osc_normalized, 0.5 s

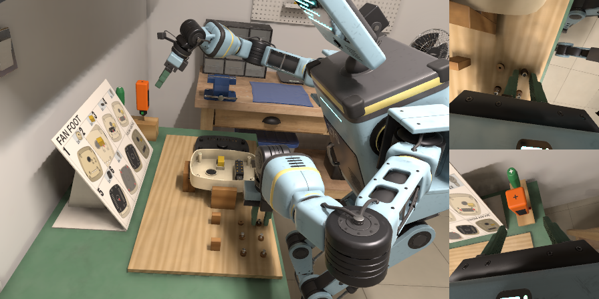R 674 -345 1035, 52 -4 -85, -8 -100 0, 76. L 366 174 835, -1 -8 -100, -100 6 0, 23. Base. Camera 572 849 1450, -11 -86 -50, -99 8 9

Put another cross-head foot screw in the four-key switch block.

[0.000, 0.000, 0.000, 0.000, 0.000, 0.000, -0.39, 0.000, 0.000, 0.000, 0.000, 0.009, 0.000, 1.00, 0.000, 0.000, 0.000]
